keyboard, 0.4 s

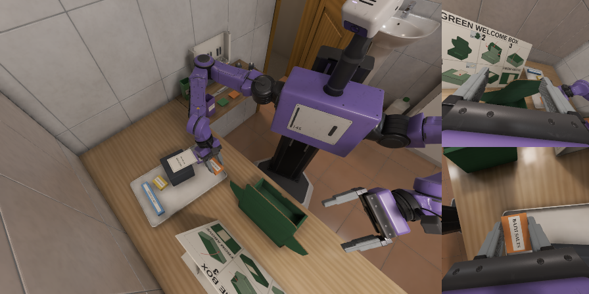R -35 751 407, 28 91 -31, -75 0 -66, 45. L 266 494 109, -91 36 -20, -34 -37 86, 94. Base. Camera 844, -1 83 56, 100 2 0

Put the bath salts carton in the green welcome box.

R> d74 r17 s52 x8
